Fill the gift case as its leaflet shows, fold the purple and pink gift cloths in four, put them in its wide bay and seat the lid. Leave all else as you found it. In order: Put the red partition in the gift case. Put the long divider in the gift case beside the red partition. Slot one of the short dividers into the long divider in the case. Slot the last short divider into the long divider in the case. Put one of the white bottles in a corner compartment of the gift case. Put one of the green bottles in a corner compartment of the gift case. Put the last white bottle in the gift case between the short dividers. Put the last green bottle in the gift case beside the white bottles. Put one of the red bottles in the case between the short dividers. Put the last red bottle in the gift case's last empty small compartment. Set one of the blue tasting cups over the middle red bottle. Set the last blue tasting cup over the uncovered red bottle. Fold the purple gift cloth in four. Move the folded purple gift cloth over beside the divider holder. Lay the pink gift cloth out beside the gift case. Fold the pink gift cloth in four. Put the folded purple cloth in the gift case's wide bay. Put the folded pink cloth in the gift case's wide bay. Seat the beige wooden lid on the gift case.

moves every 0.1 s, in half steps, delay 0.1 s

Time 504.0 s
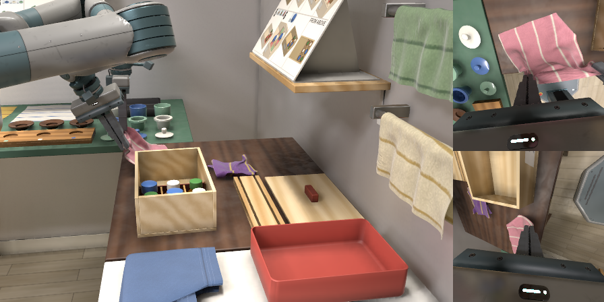C521 R430611549535590525408538489002e461525473 L420612591495600499519500402002e377522659

R523448514497498511500 L526448512499500510500
R523448514497498511500e497466476 L527448513497500511500
R523448514496498509500e497468481 L529448512497500511500
R523446514495498510500 L529448512497500511500
R521448515495498510500 L526448512499500510500
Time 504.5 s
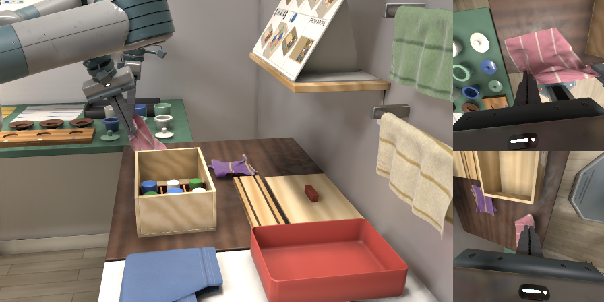C521 R435601552528593523406531487002e461518468 L425602594488599498519500402002e378517658

R523448514496498512500 L526448512499500510500
R525448513496498512500 L526448512498500508500
R525448513496498512500 L529448512499500510500
R526452515495498510500 L530450514499500510500
R528454518495498510500 L533452515497500511500
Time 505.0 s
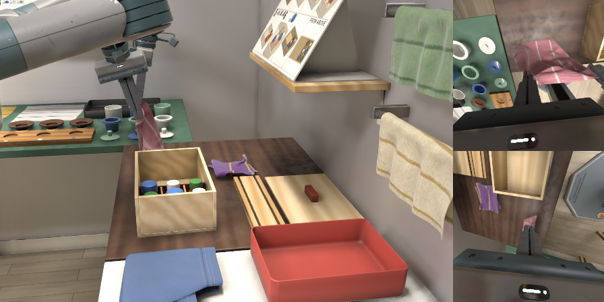C521 R440591556520596520404523485002e461514465 L431592597481598496519500402002e381514655

R531456519495498510500 L534454516497500511500
R533458519495498510500 L535456518499500513500e532482475
R536460520495498510500 L536458520499500513500
R538462519495498510500 L538460519499500513500
R536460520496498512500 L538460519499500513500
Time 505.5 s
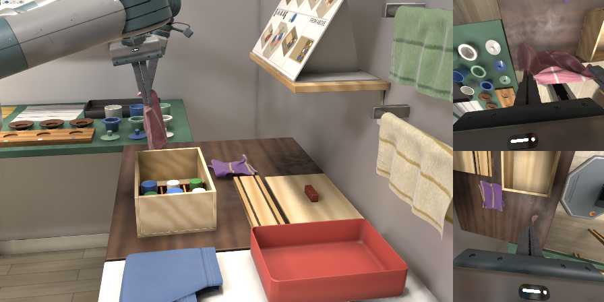C521 R447583560512598516403515482002e460512466 L438583600473596495519500402002e386510651

R536460520496498512500 L538460519499500513500
R536462520496498512500 L538460519499500513500
R536462520495498510500 L538460519499500513500
R533464519495498510500 L535462518499500513500
R530466517495498508500 L531466516497500511500
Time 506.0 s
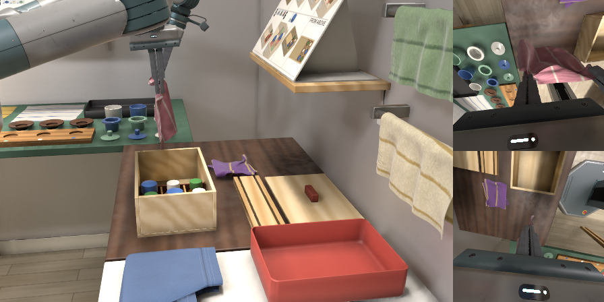C521 R454576564504599513402506481002e459512470 L446576605464593493520500402002e393508646

R523472514497500507500 L526472512498500508500
R518478510499500506500 L520478509499500506500
R511484507 L513484506500500504500
hold
hold
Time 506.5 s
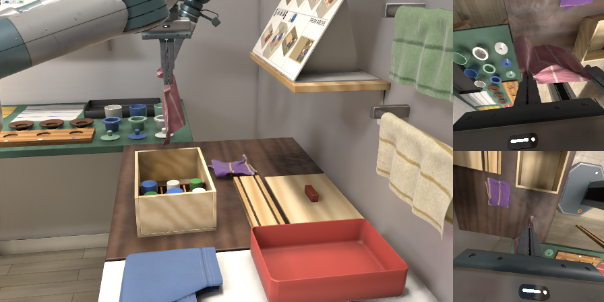C521 R460571567498599511402501480002e458512475 L452571608459591491520500402002e399508642

R501496497
hold
R498498497498500501500
R498498497
hold
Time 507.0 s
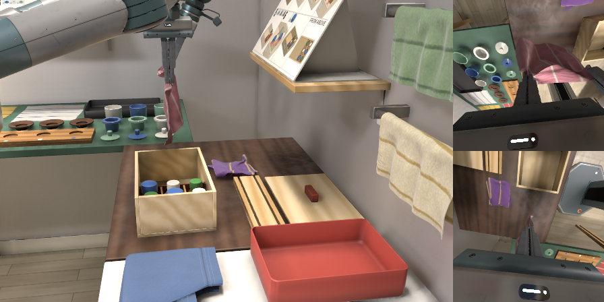C521 R460570567498599511402500480002e457512475 L452570608458590492520500402002e399508641

hold
hold
hold
hold
hold
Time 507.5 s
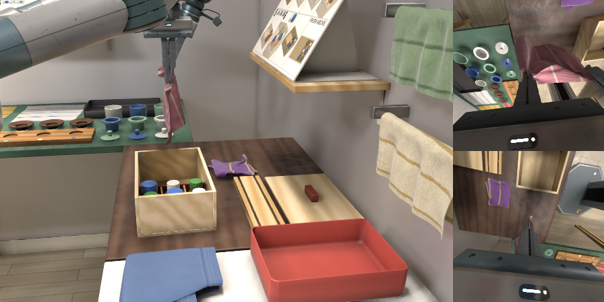C521 R460570567498599510402500480002e457512476 L452570608458590492520500402002e399508641

hold
hold
hold
hold
hold
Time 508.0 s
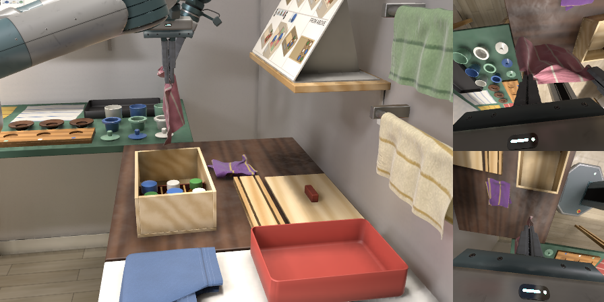C521 R460570567498599510402500480002e457512476 L452570608458590492520500402002e399508641

hold
hold
hold
hold
hold
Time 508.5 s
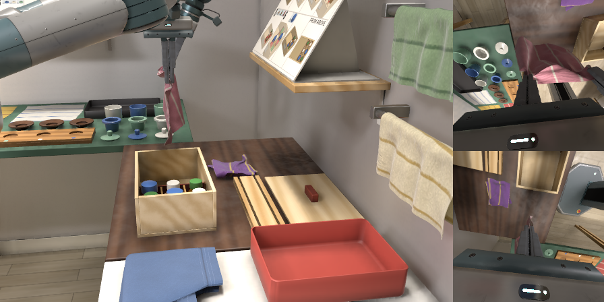C521 R460570567498599510402500480002e457512476 L452570608458590492520500402002e399508641

hold
hold
hold
R502498499 L502498499
R506500501502500499500 L506498501501500497500
R514502503 L512500504501502494500e506496494
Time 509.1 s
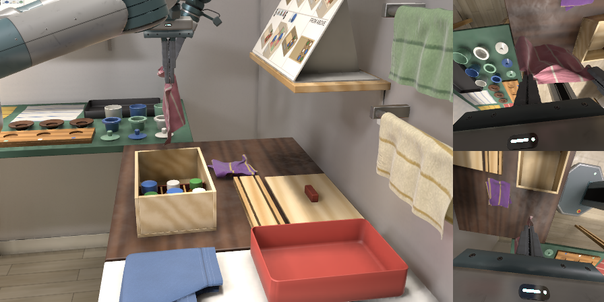C521 R460570567498599510402500480002e457512476 L452570608458590492520500402002e399508641

R520504506 L519502507502502492500
R529504508503500498500 L526504512503500486500
R537504510506500498500 L535506514504500483500
R541506512 L540506515503500482500
R544506513506500498500 L542506518504500481500
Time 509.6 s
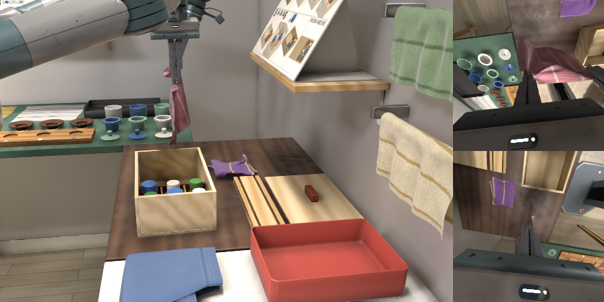C521 R466571569499599512402501480002e458513477 L457571610465593493519500402002e400507641

R545508514505502497500 L545506519504500481500
R546508513505502497500 L545506519504500481500
R546508513505500497500 L545506519504500481500
R546506513505500497500 L545506519504500481500
R545506514505500497500 L545506519504500481500e507502496
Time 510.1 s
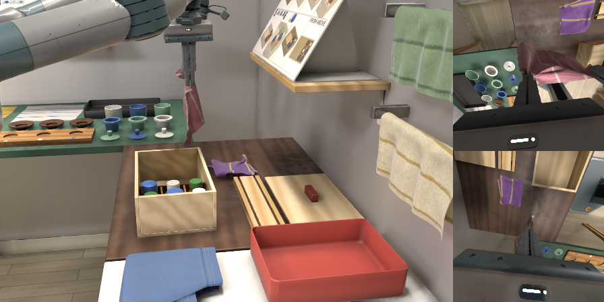C521 R475573572500599515402503481002e458516479 L466573614477597495519500402002e400508641

R545506514505502497500 L545506519504500481500e507502496
R545508514505502497500 L545506519504500481500e507502496
R546508513505500497500 L545506519504500481500
R546506513506500498500 L545506519504500481500
R544506513506500498500 L544506517504500481500
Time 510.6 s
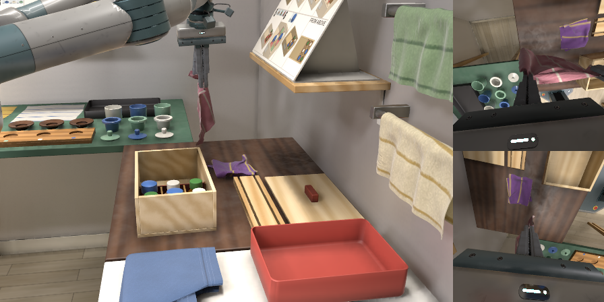C521 R484575576502598518402505481002e457518482 L476575618489599498519500402002e400508641

R538504512506500498500 L537504514504500483500
R531504509505500497500 L529502512503500486500
R523502507 L521502508503500489500
R515502502 L513500506
R507500500
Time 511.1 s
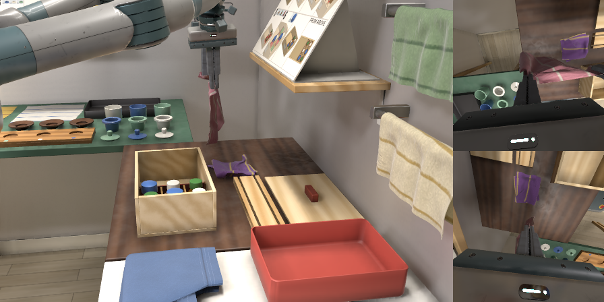C521 R491576578502598521402507481002e457521485 L483576621499600500519500402002e400510642

R503498498 L503498501
hold
hold
hold
hold
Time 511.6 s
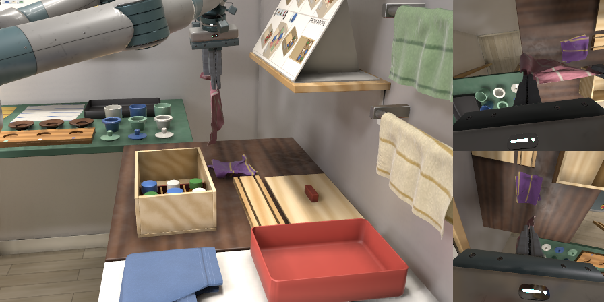C521 R492576579503598522402507481002e456521486 L484576622500600500519500402002e400510642

hold
hold
R497498495
hold
hold
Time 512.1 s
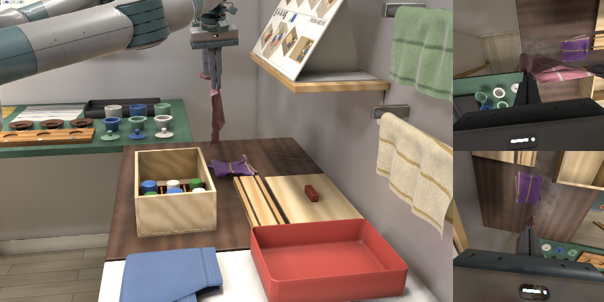C521 R492576579503598522402507481002e456521486 L484576622500600500519500402002e400510642

hold
hold
hold
R497500495 L498500497
R497504492 L498504494
R497512488 L498512489
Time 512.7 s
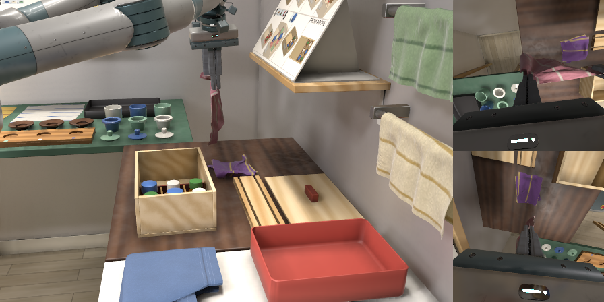C521 R492576578503598522402507481002e456521486 L484576622500600500519500402002e400510642

R498520482 L498520485502500499500
R499528479 L498526482
R498532478 L497530481
R498534478 L498532478e513510494
R497534476501502502500 L496534479
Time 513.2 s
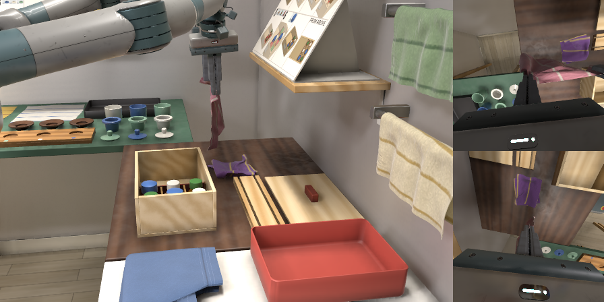C521 R492581576503598522402507481002e458523482 L484580619500600500520500402002e401512642

R492532476 L493532478
R487528475502502499500 L491528478
R481522477 L482524478
R472516478501500497500 L476518480
R467512478501500497500 L469514481
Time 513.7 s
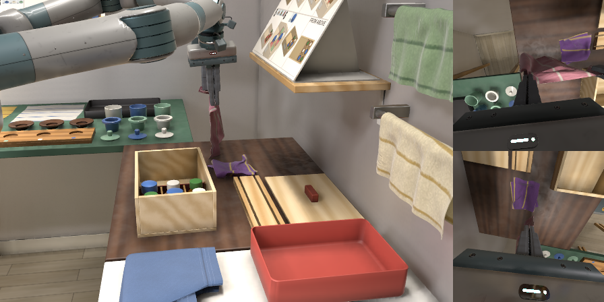C521 R491587572504597522402508482002e461527476 L483587615500600500519500402002e401513642

R463510479501500497500 L467512481
R463510479501502497500 L464510480
R463510479501502497500 L463510479
R463510479502500496500e506494475 L461510480
R463510479501500494500e504492476 L462510481
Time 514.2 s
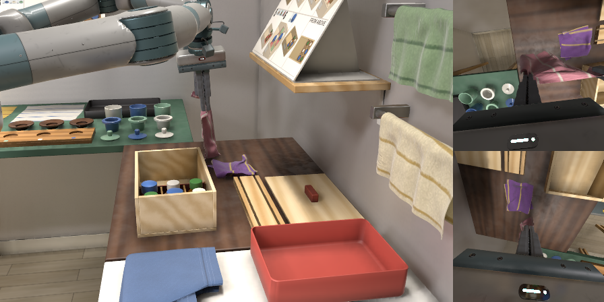C521 R484590568506597522402510483002e463527469 L477590612501600500520500402002e398514645

R463512479 L462510481e488498507
R464512480501502494500 L465512482
R464514480 L465514482
R465516482501502494500 L465518482
R465518482501502494500 L466518484
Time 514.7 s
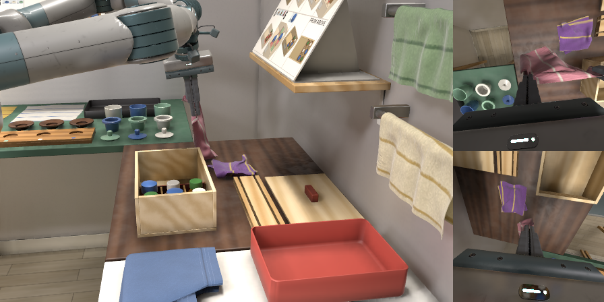C521 R477593565510597523402514484002e464525464 L470593609501600500520500402002e394514648

R465518482501500494500 L464518485
R465518482501500494500 L464518485
R466518484501500494500 L465518482
R466520484503502493500 L465520482
R468520483502502492500 L466520484
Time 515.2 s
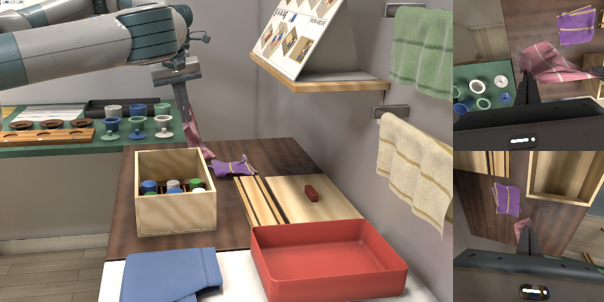C521 R471597562514596524403518485002e464525461 L463597606501600500520500402002e391515650

R469522484 L467522485
R469522484500502493500 L467522485
R470524486500502493500 L468524487
R470526486502502492500 L471524488e494508506
R471526488502502492500 L471526488e496508505
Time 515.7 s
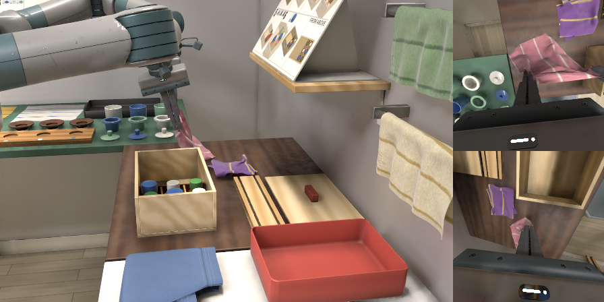C521 R465602559519595524404523486002e464526460 L457601603501600500519500402002e389517652

R471526488503502493500 L471526488e496508505
R471526488503502493500 L469526489e498510504
R470526486502502492500 L469526489
R470526486502502492500 L471526488
R470526486502502492500 L471526488
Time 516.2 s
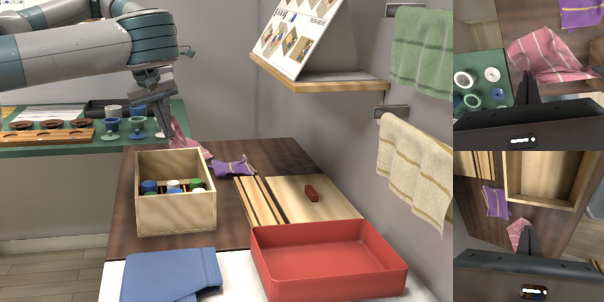C521 R459607557524594525405528488002e465528460 L451607601500600500519500402002e387519654

R471526488502502492500 L471526488
R471526488502502492500 L469526489
R471526488502502492500 L469526489
R469526489502502492500 L469526489
R469526489502502492500 L471526488
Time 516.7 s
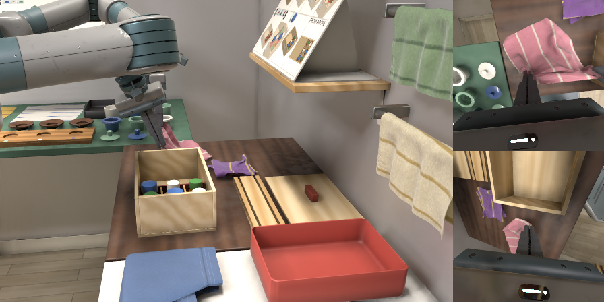C521 R454613555530592526406533489002e465530461 L446613599500600500520500402002e386521655

R469526489502502492500 L472526489
R471526488502502492500 L472528489
R472526489502502492500 L470528490
R472526489502502492500 L470528490
R472528489501502490500 L470526490
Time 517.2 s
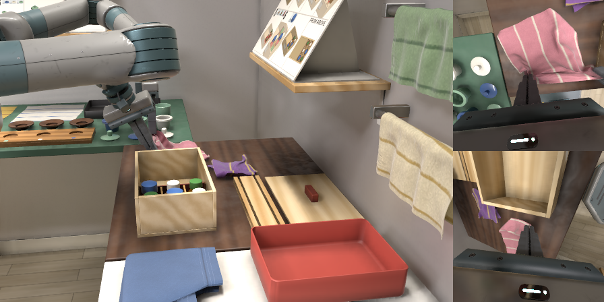C521 R448618554535590527408539491002e465534465 L440618597500600500519500402002e385524656

R469528489501502490500e497520525 L470528490
R471528488501502490500e495520527 L469528489e501512502
R470526490502502492500 L472528489e501512502
R472526489502502492500 L472528489e501510502
R472528489502502492500 L472528489
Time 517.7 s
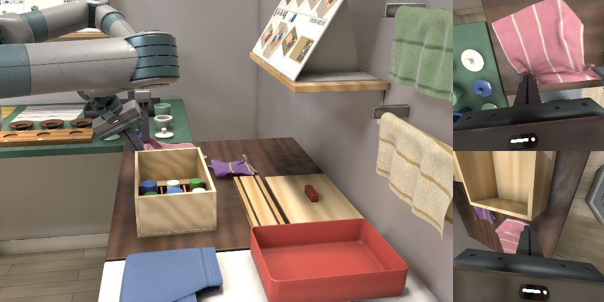C521 R443624552541587527411544492002e464539470 L434624596500600500520500402002e384527657

R472528489 L472528489
R473526491501500494500 L473526491
R476524492501500494500 L479524492
R481520493 L482518495
R487514494 L488514496
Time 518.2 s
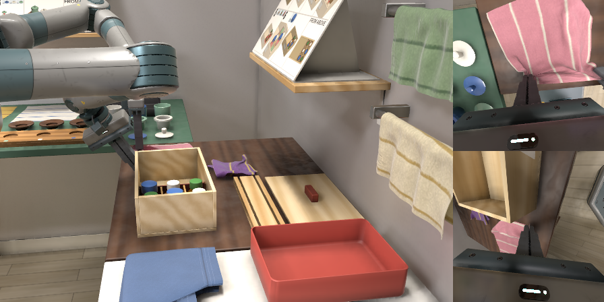C521 R438630550545585527413548493002e463544475 L430630594500600500520500402002e384530658

hold
hold
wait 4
R500500500 L499500498
hold
hold
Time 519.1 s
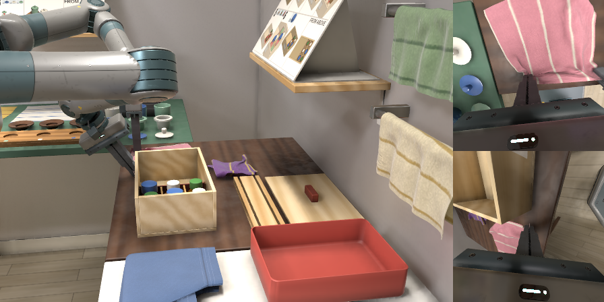C521 R436632550545585527413549493002e462546476 L428632594500600500519500402002e384531658

R499498498
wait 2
R501496497500500500510 L498500501500500500510
R503496498500500500509 L498500504500500500512
R506494498 L497500507
R506494498502500499506 L495498508501500502508
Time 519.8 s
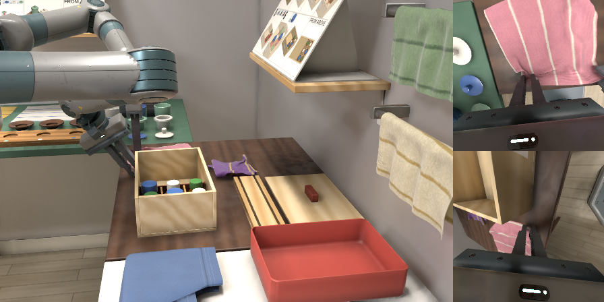C521 R436632550545585527413549493011e462546476 L428632594500600500519500402014e384531658

R506494498 L495498508
R506494498500500500506 L495498508500500500507
R506494498 L496498509500500500500
R507492500500500500507 L496498509500500500508
R506494498 L496498509
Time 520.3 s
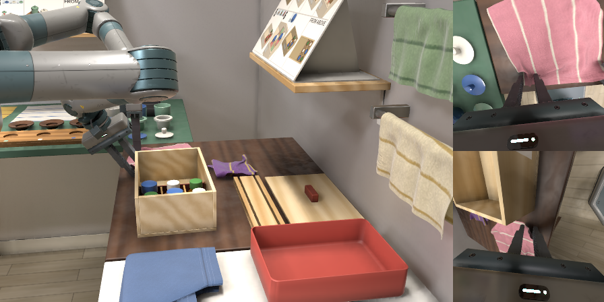C521 R438631550545585527413549493023e463546475 L428633596500600500520500402029e382532659

R506494498500500500504 L495496508500500500503
R503492498 L494490506
R499490498 L492482503
R489486497 L491474501
R481484496 L491468496
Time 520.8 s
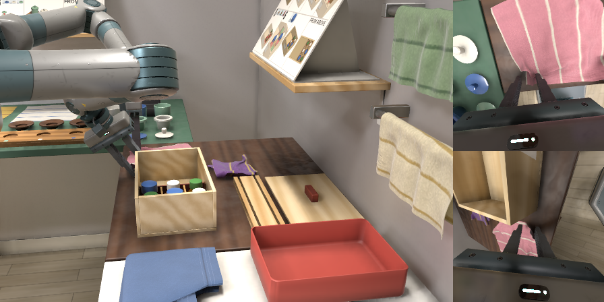C521 R439630550545585527413549493034e463545474 L427632598500600500519500402041e379532660

R473482495 L491464496
R472480496e493486519 L490462495
R472482496 L491464496e493480500
R476482496 L491468496
R483488496
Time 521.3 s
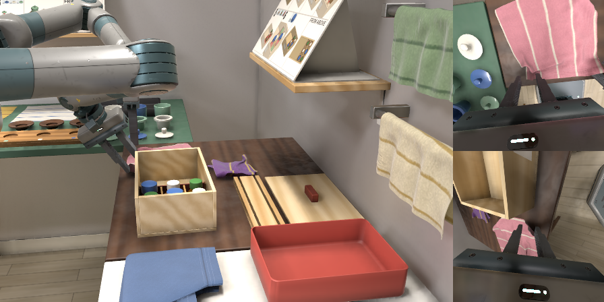C521 R435627550545585528413549493034e462542477 L425625598500600500519500402041e377529661

hold
hold
R496498498
hold
hold
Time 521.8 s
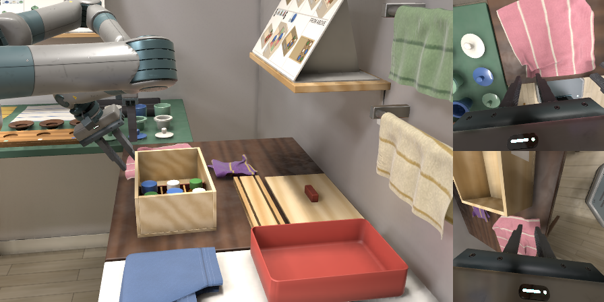C521 R433626550545585527413549493034e462541478 L425623598500600500519500402041e376527661

hold
R502498499 L499496498502504499500
R503496501499498503500 L502496499502510499500
R508492502497498507500 L506496498500520500500
R512488504496496509503 L510496501500528500500
R518482505494494513500 L513496501500534500500
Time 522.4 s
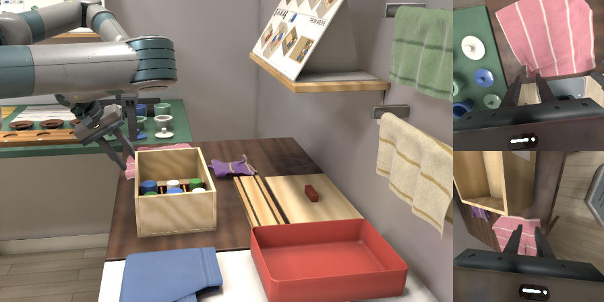C521 R433625550544586527412548493034e462541477 L425623598500600500515500401041e376527661

R521480508495492518500 L514496503500538500500
R523478507493490519500 L515496502500540500500
R524480508493490519503 L515496502500542500500
R525482510490490518500 L515494502500542500500
R526488512490492518500 L515494502502542499500e512492493
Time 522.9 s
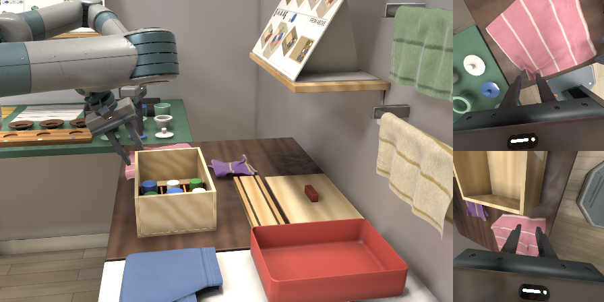C521 R438622552533591525408537486040e464536470 L428622598500600500490500401041e377527660

R526494515489492516500 L514494503502542499500
R526500515489492516500 L515496502502542499500
R527504516488492515500 L514496503500542500500
R528506518487494513500 L514496503500542500500
R526508519487494513500 L514496503500542500500
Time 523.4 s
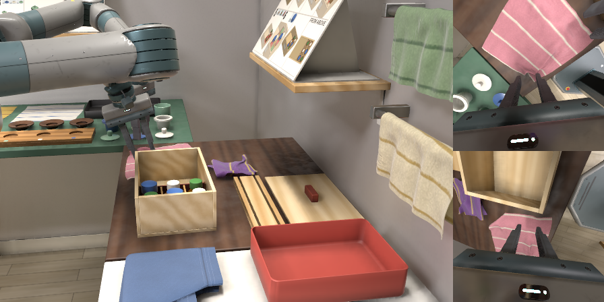C521 R443621555521596519406525478040e464535468 L431622599500600501461501408041e379526659

R526508519489494512500 L515496502500542500500
R528508518489494512500 L515496502500542500500
R527508516489494512500 L515496502500540500500
R527508516487494513500 L517500501500540500500e513498494
R527506516487494513500 L517504501500542500500e516498492
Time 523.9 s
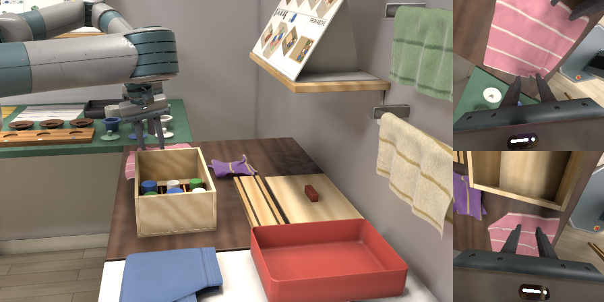C521 R449623559512599511405514472040e463536472 L435621600500600500437500423041e380526659

R527508516487494513500 L519508500502542499500e521498489
R527508516488494510500 L519512500502542499500
R520512513489494509500 L519514500502542499500
R515512509493496507500 L519514500500540500500
R509516506 L519514500500538500500
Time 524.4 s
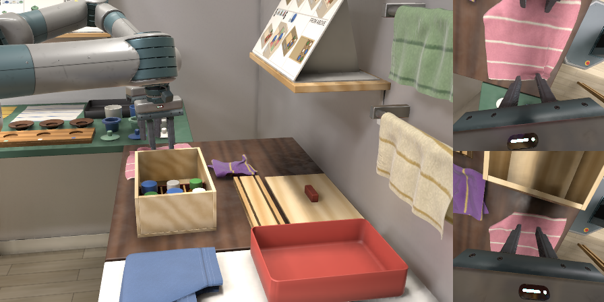C521 R454625562503600502405503468040e462539478 L439623601500600501417500444041e383526657

R505518504498498501500 L516516499500536500500
R503520501 L513520499500528500500
R500520500 L509522499500520500500
R499520498500500500500 L504526500
R499518498 L500528500
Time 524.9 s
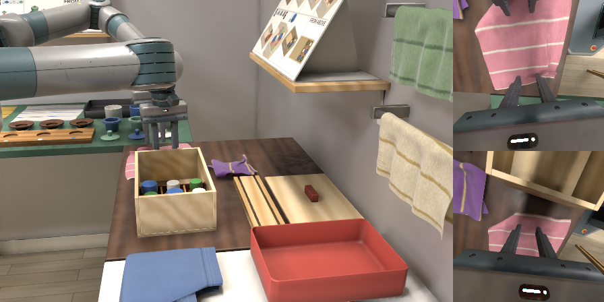C521 R456629563501600500406501466040e461542480 L442627601500600500407500464041e386528656

R499512498 L499524498
R499508498 L499516498
L499508498
L499502498
hold
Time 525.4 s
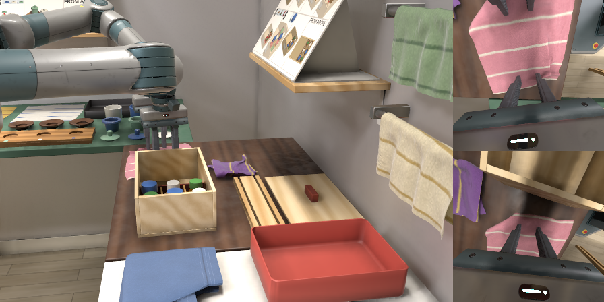C521 R456632563500600500406501466040e461544481 L442632601500600500406500466041e387531656

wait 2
R499502498 L499502498
R499508498 L499508498
R499516498 L499514498
R499522498 L499518498
R499520498 L498518497
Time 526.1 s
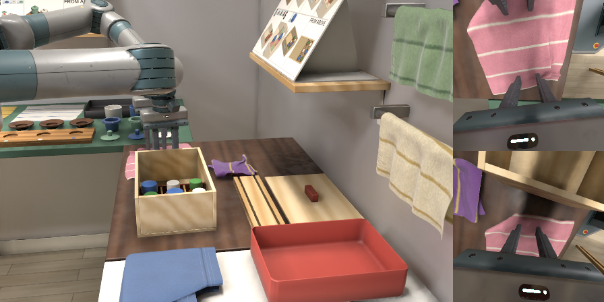C521 R456633563500600500406501466040e461545481 L442633601500600500406500466041e388532656

R499516498 L498514497
L498512497
R498512497 L499510498
R499508498 L499508498
L497506499
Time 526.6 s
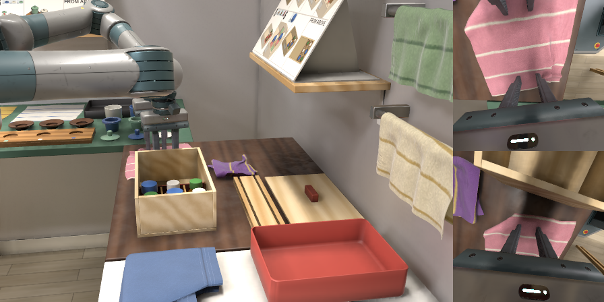C521 R456635564500600500406500466040e461546481 L442635601500600500406500466040e388533656

R499506498
L497504499
hold
hold
R498504497500500500496 L499504498502500499496
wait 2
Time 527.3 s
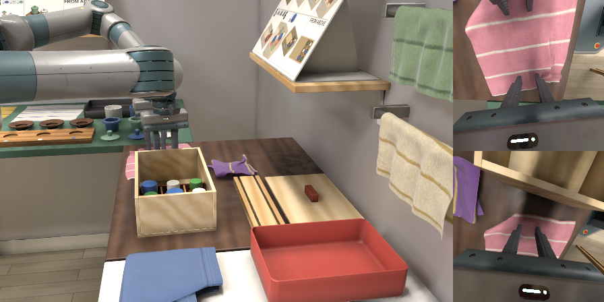C521 R456635564500600500406500466036e461546481 L442635601500600501406500466037e388533656

hold
R499506498
hold
hold
hold
R498504497
hold
R498506497
hold
hold
hold
R499504498
hold
R499506498
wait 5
R498504497
hold
R498506497
hold
hold
hold
R499504498
hold
R499506498
hold
hold
hold
hold
L499506498
hold
R498504497 L499504498
hold
R498506497
hold
hold
hold
R499504498
hold
R499506498
hold
hold
hold
hold
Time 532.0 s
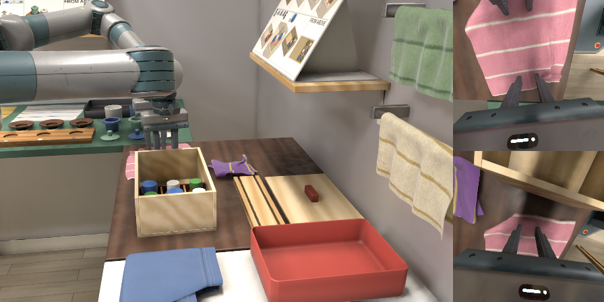C521 R456635564500600500406500466036e461546481 L442635601500600501406500466037e388533656

R498504497502500499496 L499506498500500500496
hold
R498506497 L499504498500500500497
L497504499500500500490
hold
L497504499500500500509
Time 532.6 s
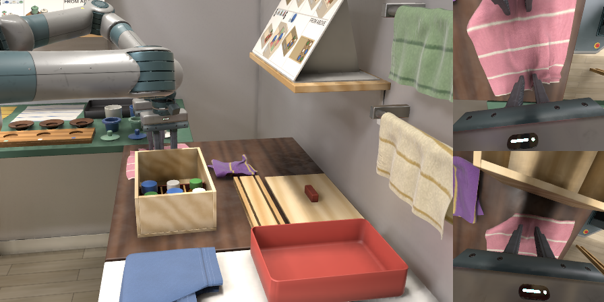C521 R456635564500600501406500466032e461546481 L442635601500600501406500466023e388533656

R499504498
hold
hold
R499506498
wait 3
R499504498
L497506499
hold
R499506498
L497504499
hold
R499504498
hold
hold
R499506498
hold
R499504498
hold
hold
R499506498 L497506499
hold
L497504499
R499504498
hold
hold
R499506498
hold
